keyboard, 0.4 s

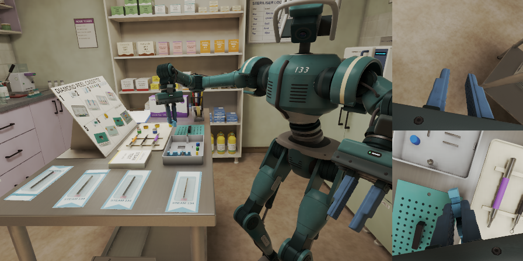R -111 278 968, 9 98 -19, -90 0 -44, 11. L 230 258 309, -56 77 -32, -48 1 88, 24. Base. Camera 367, -1 32 95, 100 3 0

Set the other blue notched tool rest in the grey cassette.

R> d22 f1 s43 q25 j1 x11
